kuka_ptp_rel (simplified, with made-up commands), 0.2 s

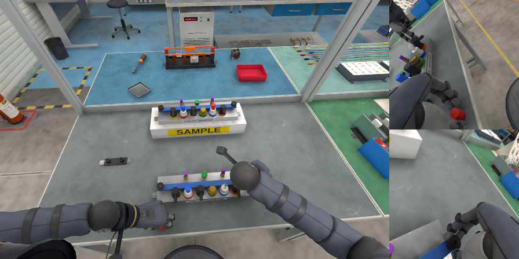R joints 23 28 -60 115 -3 -110 99, 425 -148 66, 0 1 -100, 72 -70 0, 9, tips 2 36 121, 26 55 124, 4 66 126, -10 43 56, -22 42 51. L joints 5 64 -66 130 27 -32 1, 236 141 21, 1 -3 -100, -38 93 -4, 23, tips 15 -28 125, 23 -66 126, 7 -67 125, -10 -40 66, -21 -39 59. Torso joints 849. Base. Camera 127 13 694, 62 8 -78, 14 -99 0

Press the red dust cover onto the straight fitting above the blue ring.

R: GRIP(11.2)
R: SET_thumb({thumb_x -6.4, thumb_y -9.4, thumb_z 2.1})
R: SET_index({index_x 1.4, index_y 4.9, index_z 1.0})
R: SET_middle({middle_x -0.9, middle_y 8.2, middle_z 2.3})
L: GRIP(14.8)
L: SET_thumb({thumb_x 0.0, thumb_y -1.8, thumb_z 0.0})
L: SET_index({index_x 0.0, index_y 2.2, index_z 0.1})
L: SET_middle({middle_x 0.0, middle_y 2.2, middle_z 0.1})
